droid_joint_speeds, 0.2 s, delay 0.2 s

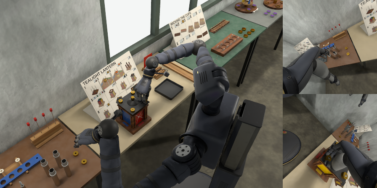R joints 103 58 -99 116 118 -58 -36, 433 -140 188, 0 0 -100, 6 100 0, 16, tips 16 30 124, 24 61 126, 6 61 125, -10 43 56, -22 41 51. L joints 67 63 -18 119 76 -114 37, 443 343 347, 0 0 -100, -100 0 0, 96, tips 15 12 123, 21 -106 124, 4 -106 125, -13 -107 122, -28 -104 102. Torso joints 604. Base. Camera -26 826 1287, 32 -64 -70, -90 -45 0

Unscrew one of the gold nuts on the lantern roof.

[-0.12, -0.22, 0.13, -0.29, 0.18, -0.48, -0.70, 0.99, 0.000, 0.000, 0.000, 0.000, 0.000, 0.000, 0.000, 0.000, 0.000, 0.000, 0.000, 0.000, 0.000, 0.000, 0.000, 0.00, 0.00, 0.00, 0.00, 0.00, 0.00, 0.00, 0.00, 0.000, 0.000, 0.000, 0.000, 0.000, 0.000, 0.000, 0.000, 0.000, 0.000, 0.000, 0.000, 0.000, 0.000, 0.000, 0.000, 0.000, 0.000, 0.00]
